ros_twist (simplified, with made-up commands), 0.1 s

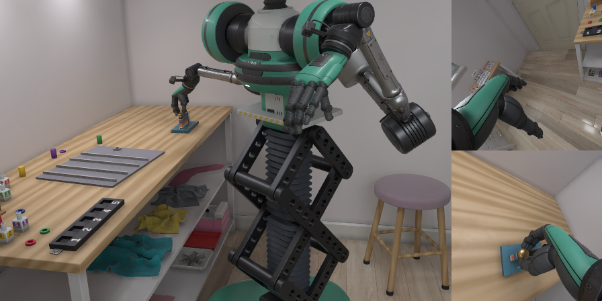R -89 -729 86, -1 0 -100, 4 -100 0, 22, tips 14 28 125, 24 65 126, 7 64 126, -10 41 61, -22 40 56. L 322 404 333, 0 0 -100, -100 0 0, 96, tips 15 12 123, 21 -106 124, 4 -106 125, -13 -107 122, -28 -104 102. Base. Camera 1011 1027 576, -58 -75 -31, -79 62 -4

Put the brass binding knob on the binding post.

right_twist: {linear: {x: 0.001, y: -0.001, z: 0.004}, angular: {x: -0.01, y: 0.00, z: 1.83}}
right_gripper: {position: 0.029}
right_thumb: {thumb_x: 0.005, thumb_y: -0.010, thumb_z: 0.000}
right_index: {index_x: 0.000, index_y: 0.000, index_z: 0.000}
right_middle: {middle_x: 0.000, middle_y: 0.012, middle_z: 0.001}
right_ring: {ring_x: 0.000, ring_y: 0.000, ring_z: 0.015}
right_little: {little_x: 0.000, little_y: 0.000, little_z: 0.000}
left_twist: {linear: {x: 0.000, y: 0.000, z: 0.000}, angular: {x: 0.00, y: 0.00, z: 0.00}}
left_gripper: {position: 0.096}
left_thumb: {thumb_x: 0.000, thumb_y: 0.000, thumb_z: 0.000}
left_index: {index_x: 0.000, index_y: 0.000, index_z: 0.000}
left_middle: {middle_x: 0.000, middle_y: 0.000, middle_z: 0.000}
left_ring: {ring_x: 0.000, ring_y: 0.000, ring_z: 0.000}
left_little: {little_x: 0.000, little_y: 0.000, little_z: 0.000}
cmd_vel: {linear: {x: 0.000, y: 0.000}, angular: {z: 0.00}}
